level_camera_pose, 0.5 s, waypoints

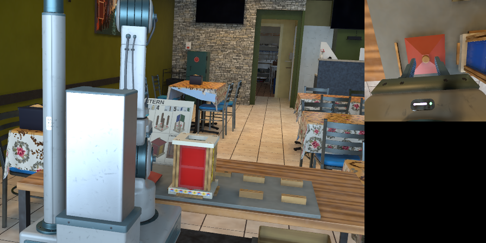R -145 378 1460, 5 96 26, 98 0 -20, 50. Base. Camera 504, 1 17 98, 100 -5 0
R464594615505596526598500480050 B500500500

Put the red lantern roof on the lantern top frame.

R464606615505596526598500480050
